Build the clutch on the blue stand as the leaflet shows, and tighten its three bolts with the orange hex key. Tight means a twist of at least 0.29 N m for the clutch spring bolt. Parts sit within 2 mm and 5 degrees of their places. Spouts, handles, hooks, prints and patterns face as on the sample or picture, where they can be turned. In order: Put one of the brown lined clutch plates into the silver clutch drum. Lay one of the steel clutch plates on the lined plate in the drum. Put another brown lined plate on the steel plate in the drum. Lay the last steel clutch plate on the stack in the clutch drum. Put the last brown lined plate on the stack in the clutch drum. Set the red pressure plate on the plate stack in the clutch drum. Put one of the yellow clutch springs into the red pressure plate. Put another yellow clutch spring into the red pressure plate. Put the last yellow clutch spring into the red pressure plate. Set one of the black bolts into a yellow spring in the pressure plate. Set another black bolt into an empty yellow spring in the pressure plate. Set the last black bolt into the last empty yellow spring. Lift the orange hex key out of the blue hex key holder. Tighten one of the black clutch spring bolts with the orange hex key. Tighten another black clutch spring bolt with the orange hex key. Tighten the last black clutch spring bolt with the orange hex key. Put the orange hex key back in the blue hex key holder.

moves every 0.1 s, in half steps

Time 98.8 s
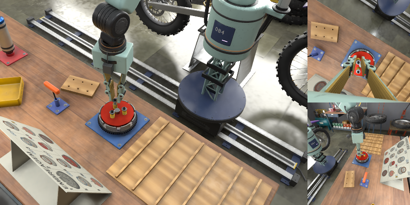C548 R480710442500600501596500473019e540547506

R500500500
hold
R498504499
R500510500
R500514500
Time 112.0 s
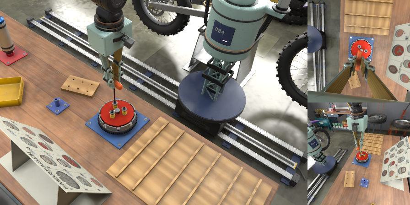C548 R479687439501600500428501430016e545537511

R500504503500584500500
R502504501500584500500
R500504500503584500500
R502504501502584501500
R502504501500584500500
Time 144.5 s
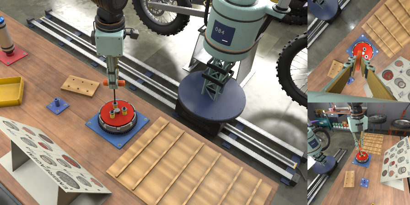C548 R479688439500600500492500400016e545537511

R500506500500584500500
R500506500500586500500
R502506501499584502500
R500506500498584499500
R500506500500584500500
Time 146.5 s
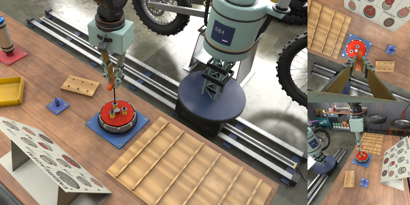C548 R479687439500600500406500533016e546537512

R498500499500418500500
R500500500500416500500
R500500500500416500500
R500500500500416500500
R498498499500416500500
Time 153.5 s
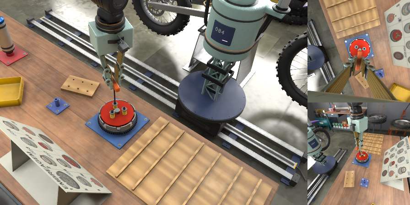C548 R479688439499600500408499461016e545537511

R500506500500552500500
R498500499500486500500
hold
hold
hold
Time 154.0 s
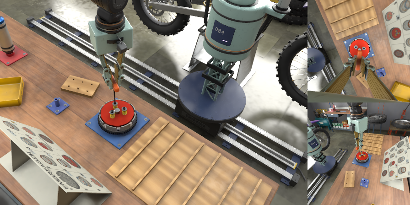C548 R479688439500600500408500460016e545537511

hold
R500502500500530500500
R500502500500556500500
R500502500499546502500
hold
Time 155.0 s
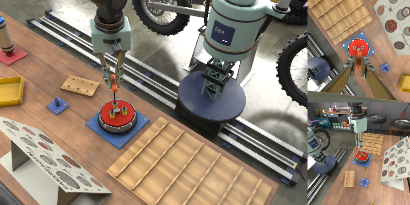C548 R479688439500600500402500479016e545537511

hold
R500502500
hold
R500500500
R500488500
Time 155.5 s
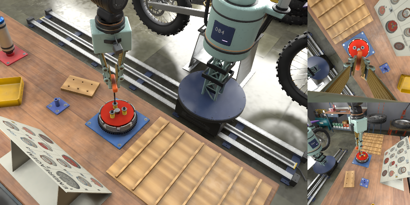C548 R479688439500600500402500478016e545537511

R501476498500498500500
R506472495500492500500
R513480490500486500500
R523490482500476500500
R531496476500468500500
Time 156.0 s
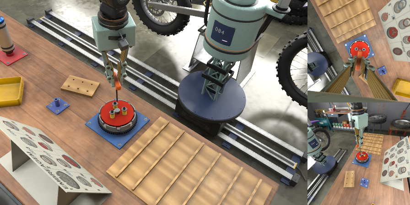C548 R482683437499600500406499465016e548535511

R533500472500464500500
R532502474501466498500
R523508482500476497500
R513514490498486499500
R505510496
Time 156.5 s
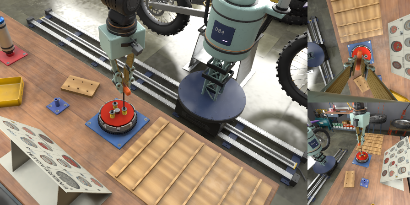C548 R488685432500600500416500445016e551535508

hold
R500498500
hold
R500500500500494500500
R500500500500466500500
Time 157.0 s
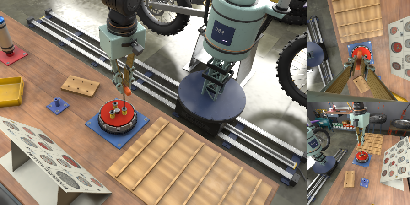C548 R489685432500600500418500442016e551535508

R498500499500434500500
R498500499500418500500
R500500500500416500500
R500500500500416500500
R500500500500416500500
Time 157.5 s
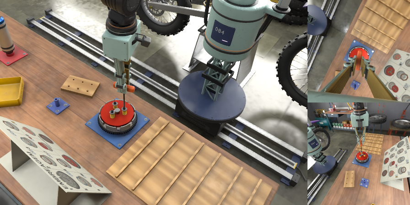C548 R488685432500600500478500403016e551536508

R498500499500416500500
R500500500500416500500
R500500500502416501500
R500500500502416501500
R501500498500416500500
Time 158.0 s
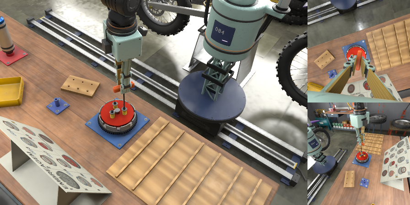C548 R488685432500600500551500414016e551536508

R500502500500414500500
R500500500500414500500
R500500500500416500500
R500500500500416500500
R500500500500416500500
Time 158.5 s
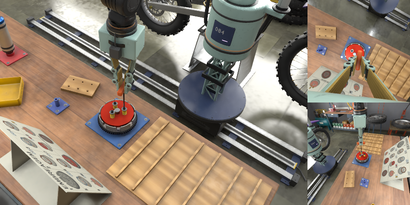C548 R488685432500600500596500473016e551536508

R500500500500416500500
R501500498500416500500
R501500498500414500500
R500500500500414500500
R500500500500416500500
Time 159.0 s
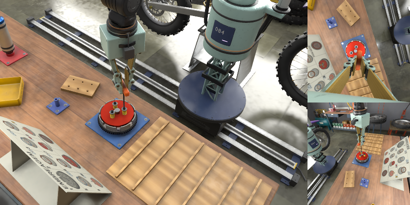C548 R489685431500600500588500547016e551536507

R500500500500416500500
R502500501500416500500
R502500501500414500500
R500500500500414500500
R500500500500416500500
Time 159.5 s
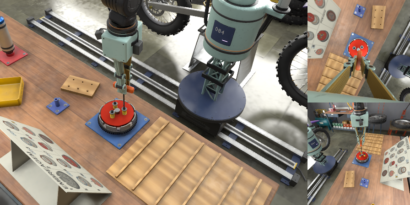C548 R489685431500600500531500595016e551536508

R499500502500416500500
R499500502500416500500
R500500500500416500500
R500500500500416500500
R500500500500418500500
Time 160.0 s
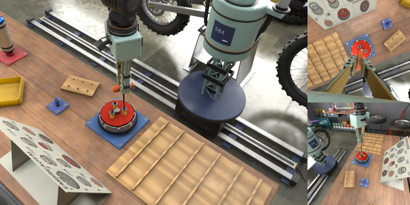C548 R489686432500600500457500590016e551536508

R500502500500442500500
R500504500500474500500
R500506500
R500506500
hold
hold
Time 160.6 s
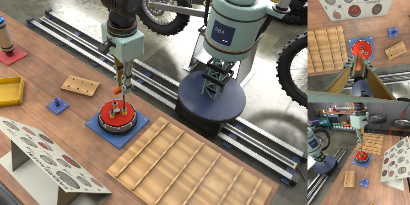C548 R489686432500600500441500581016e551536507

R498504499500534500500
R498504499500568500500
R498504499500586500500
R500504500499588502500
R500504500499588502500
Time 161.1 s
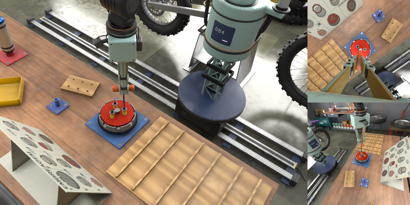C548 R489687432500600500499500600016e551537507

R500502500500586503500
R498500499502586501500
R498500499500586500500
R498500499500586500500
R498502499500586500500
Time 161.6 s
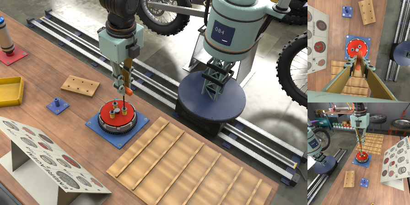C548 R488687431501600500569499572016e550537507

R500502500500586503500
R500502500500584503500
R499502502499584502500
R497502500500586500500
R497502500500586500500
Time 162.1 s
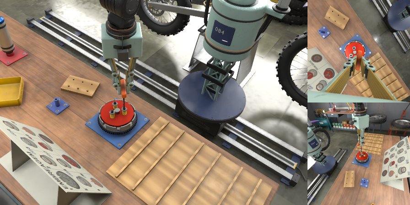C548 R488687431501600500600499504016e550537507

R500502500502586501500
R500502500502586501500
R500502500500586503500
R499502502499586502500
R497502500500586500500
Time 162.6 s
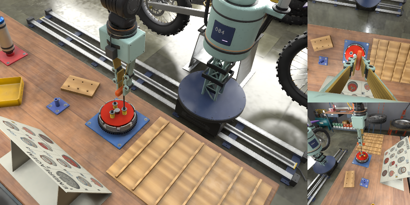C548 R488687431500600500574500433016e551537507

R497502500500586500500
R500502500502584501500
R500502500500584503500
R500504500502586501500
R499504502500586500500
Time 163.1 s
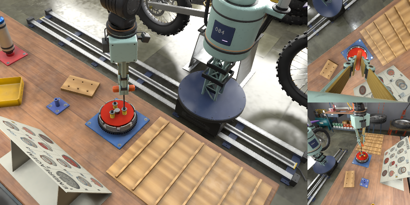C548 R488687431500600501507501400016e551537507

R499504502500586500500
R499504502499586502500
R500504500502586501500
R500504500502586501500
R500504500500586500500
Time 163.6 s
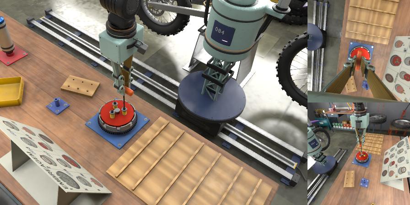C548 R488687432500600500435500424016e551537507

R500504500499586502500
R500504500500586500500
R500504500502586501500
R500504500500584500500
R500504500500584500500
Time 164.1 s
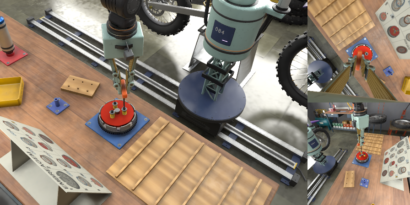C548 R489687432500600500400500490016e551537507

R498504499500586500500
R500504500502586501500
R500504500500568503500
R500504500500534500500
R500504500500510500500
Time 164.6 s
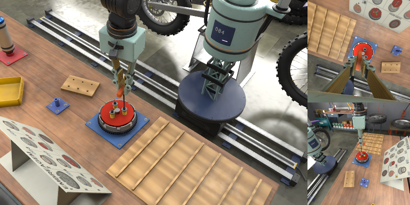C548 R489687432500600500410500543016e551537507

hold
R500504500
R498500499
R498494499
R500490500500480500500
